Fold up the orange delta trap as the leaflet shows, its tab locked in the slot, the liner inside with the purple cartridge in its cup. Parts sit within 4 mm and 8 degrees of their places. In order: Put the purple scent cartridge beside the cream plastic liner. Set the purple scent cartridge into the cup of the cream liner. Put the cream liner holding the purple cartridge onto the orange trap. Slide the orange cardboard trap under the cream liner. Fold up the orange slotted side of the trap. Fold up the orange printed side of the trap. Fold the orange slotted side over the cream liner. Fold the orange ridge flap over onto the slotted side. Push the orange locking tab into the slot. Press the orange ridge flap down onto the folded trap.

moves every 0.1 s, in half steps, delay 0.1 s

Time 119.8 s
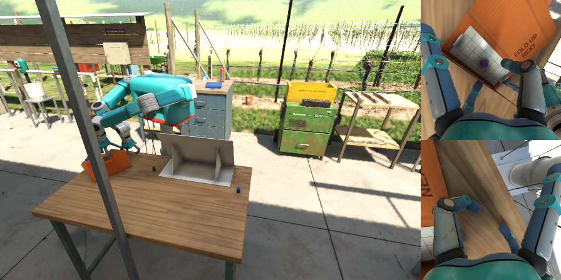C528 R368688549501598520600499499048t500469611i596500608m500530611r403500607e314622586 L343664510485598515431479569050t500532623i596500609m500468624r404500609e420586508

L488506507
L520488487497500497500
Rr512500510 L549474468493500494500
Rr513500510 L570476455492500492500m500501500
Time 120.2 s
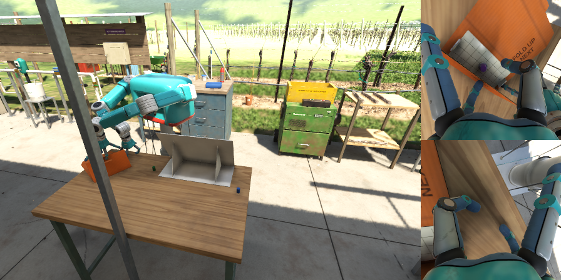C528 R368688549501598520600499499048t500469611i596500608m500530611r403500608e314622586 L343664509485598515431479569048t500532623i596500609m500470623r404500609e418588509

R501500502 L575486446489500489500m500499500
R500490496r512500510 L574498440487500486500
R500480496r512500509e511484489 L571504437481500482500
R499472498 L568504436474500474500m500499500
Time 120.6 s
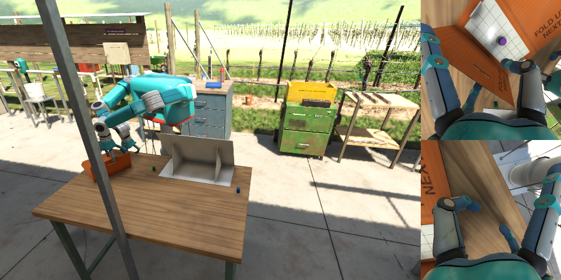C528 R368686548501598522600500499048t500469611i596500608m500530611r407500612e315621586 L359663497494600506430491571049t500532623i596500609m500470623r404500609e428582503

R494460507503496501500r509500506 L564508440474500474500m500499500
R486448517498488501500r494500496 L556518448483500481500
R473436529496480500500r491500493 L548524454492500491500
R459424537493474499500 L540530461
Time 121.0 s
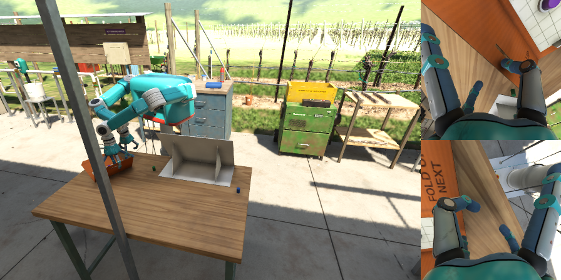C528 R366677550499598522600500505048t500469611i596500608m500530611r413500616e312616585 L372666484509599491430513570050t500532623i596500609m500469623r404500609e430579502

R442430542492470497500 L531532471
R421452545492468497500 L525532478
R405480543492468497500r496500497 L519532483
R399498539492470497500 L516530487
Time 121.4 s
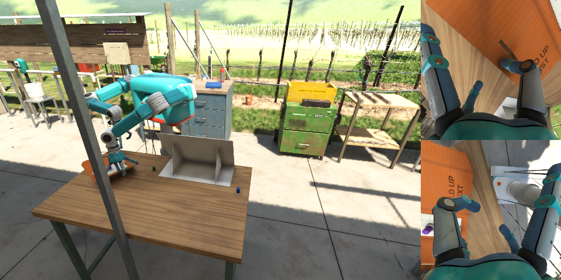C528 R351666558497599515596499527048t500469611i596500608m500530611r410500614e297608594 L379673477510599491430514570050t500532623i596500609m500469623r404500609e434584500

R398508537492472497500 L511520491
R401510534492472497500r497500497 L506506498
R399510534492472497500r497500497
R399510534492472497500r497500497
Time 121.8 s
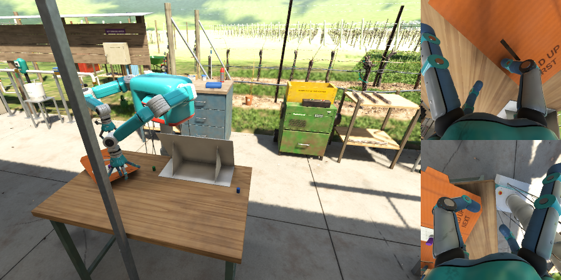C528 R328668566497600508588498548048t500469611i596500608m500530611r407500611e282605613 L381677476510599491430514570050t500532623i596500609m500469623r404500609e435587499

R399508534491472495500r498500498
R399508534491472495500e471472591
R413508531493474499500
R433506522496480500500r498500498
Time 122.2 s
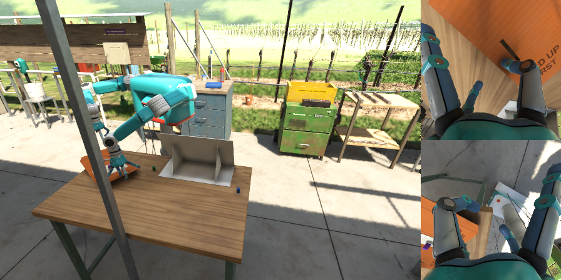C528 R306670573500600502576499565048t500469611i596500608m500530611r408500612e274601633 L380677476510599490430514570050t500532623i596500609m500469623r404500609e435587499

R458502514497488499500r498500498
R483498507r498500498
hold
hold
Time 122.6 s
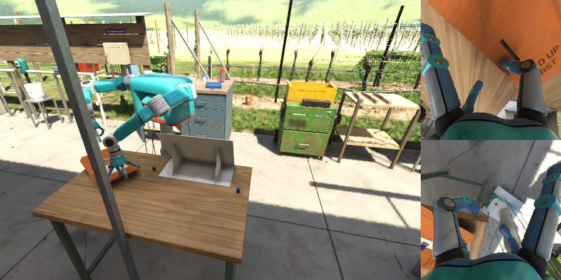C528 R299671575500600500571500570048t500469611i596500608m500530611r410500614e273598641 L381677476510599490430514570050t500532623i596500609m500469623r404500609e435587499

hold
R502526499 L506502498500498500500
R501556497 L509506496
R500574496500498500500 L507504497
R501576493
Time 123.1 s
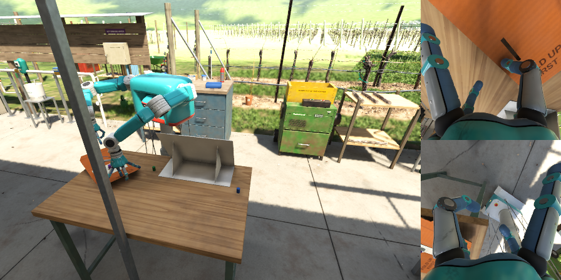C528 R299677575500600500571500570048t500469611i596500608m500530611r410500614e273602640 L381678475510599491430513570050t500532623i596500609m500469623r404500609e436588499

R513560486
R525534476
R529514472 L503498501
R528502475 L501496502e494494502
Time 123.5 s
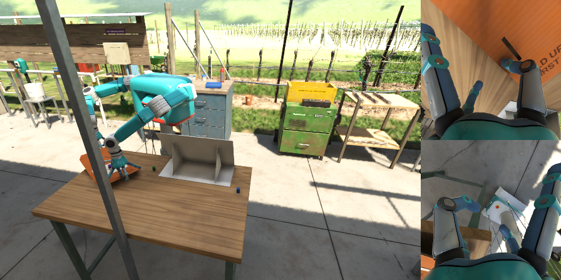C528 R301690571500600500571500571048t500469611i596500608m500530611r410500614e276611635 L382678475510599491430514570050t500532623i596500609m500469623r404500609e436588499

R518496486 L495482509
R507496495 L486464517
L479452528500504500500
L477446538499510498500
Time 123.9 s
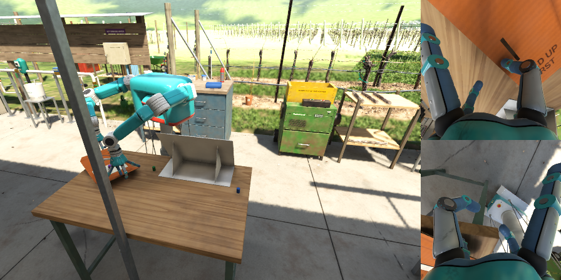C528 R305691568500600500571500571048t500469611i596500608m500530611r410500614e277612630 L380675477510599491430513570050t500532623i596500609m500469623r404500609e435584499

L473440553501516497500
L471434569503520497500
L490450585510526493500
L516474593516532487500
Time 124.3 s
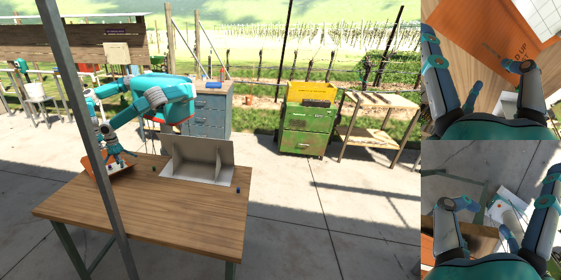C528 R305691567500600500571500571048t500469611i596500608m500530611r410500614e277612630 L374663488510599490438514577050t500532623i596500609m500469623r404500609e433575502

L532492595519534483500
L539500596519534483500e493492505
L540502598521534482500e492496506
L539508596521532482500e485504506
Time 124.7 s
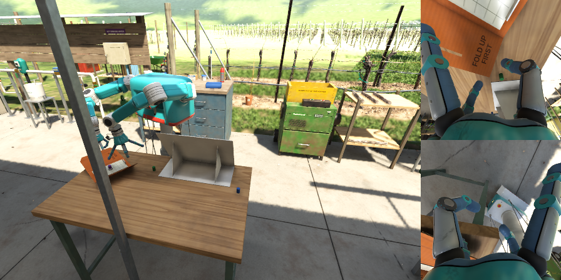C528 R305691567500600500571500571048t500469611i596500608m500530611r410500614e277612630 L380660508520598499460509591050t500532623i596500609m500469623r404500609e432572503

L532526591515526485500
L522544582511520489500
L510550559507510495500
L503542533504504498500
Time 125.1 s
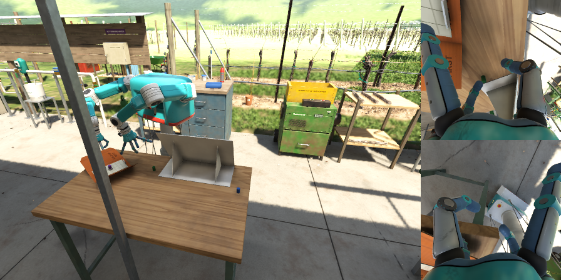C528 R305691567500600500571500571048t500469611i596500608m500530611r410500614e277612630 L387666528531595505480501598050t500532623i596500609m500469623r404500609e427575505

L502522514
hold
hold
hold
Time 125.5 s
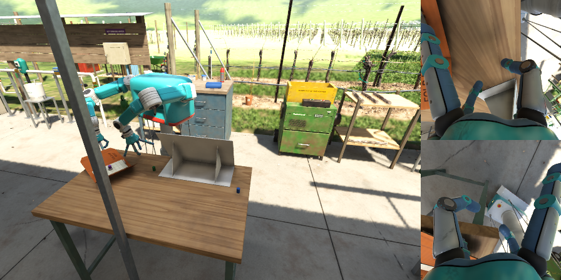C528 R305691567500600500571500571048t500469611i596500608m500530611r410500614e277612630 L388672532532594506482500598050t500532623i596500609m500469623r404500609e425579505

L501522502
L501544502
L502546499
L503536501
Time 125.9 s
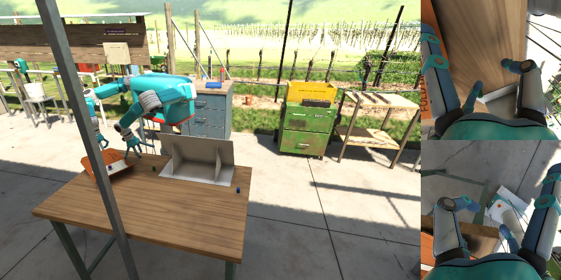C528 R305691567500600500571500571048t500469611i596500608m500530611r410500614e277612630 L388678532532594506482500598050t500532623i596500609m500469623r404500609e424583506

L503528503
R501494502 L505524502
R504480500r495500496 L510522502i501500499
R507462497r494500495 L512520503
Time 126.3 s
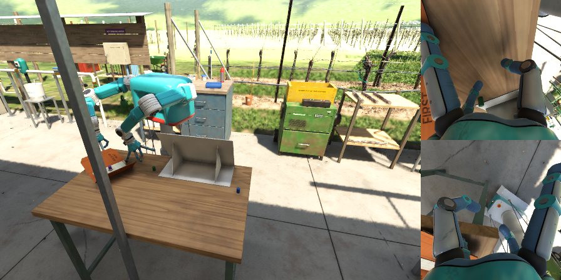C528 R305690568500600500571500571048t500469611i596500608m500530611r411500614e277612630 L388684532532595506482500598050t500532623i598500607m500469623r404500609e423588506

R511446491r493500494 L510514502i499500501
R517438484500498500500 Li497500503
R525430476r494500495 Li495500505
R531430471r494500494 Li494500506
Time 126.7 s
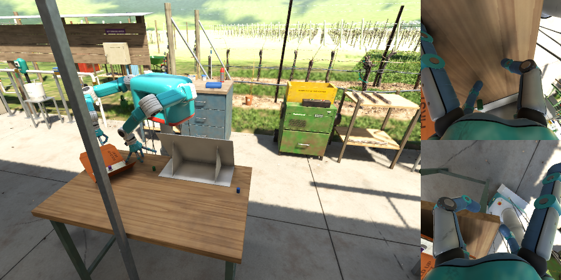C528 R308679565500600500570500571048t500469611i596500608m500530611r407500612e276607629 L389686532529596505482500598050t500532623i602500603m500469623r404500609e424588505

R538432462 L503506501501500493500i493500506
R543440458r495500494 Li493500507
R549448451r495500495 Li492500507
R553458447r495500495 Li490500509
